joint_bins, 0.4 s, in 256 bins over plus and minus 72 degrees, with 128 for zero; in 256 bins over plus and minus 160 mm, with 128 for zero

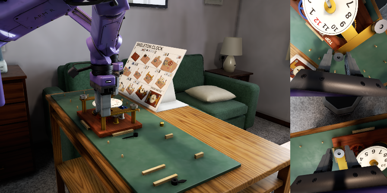R joints 124 34 50 122 87 71 -126, 402 -114 893, 0 0 -100, 0 100 0, 37. L joints 122 13 43 91 -34 -67 111, 517 77 894, 0 0 -100, -64 77 0, 37. Torso joints 714. Base. Camera 109 -820 1179, 52 80 -30, 84 -54 3

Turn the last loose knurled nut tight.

128 128 128 128 128 128 128 99 129 128 127 128 129 128 130 99 128 128 128 128
